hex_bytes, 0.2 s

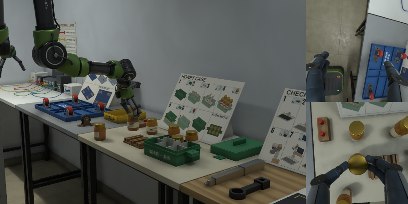R -96 396 1747, 28 94 20, 60 0 -80, 38, tips 0 -27 144, 12 28 146, -12 29 146. L -822 259 2263, 2 97 24, 76 -17 63, 126, tips 0 75 145, 12 -74 147, -12 -74 147. Base. Camera 507, 0 19 98, 100 0 0

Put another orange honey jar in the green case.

7D2A367387F27FE837D09800800800800800800800800800800800800800800800000800800800800800800800800800800800800
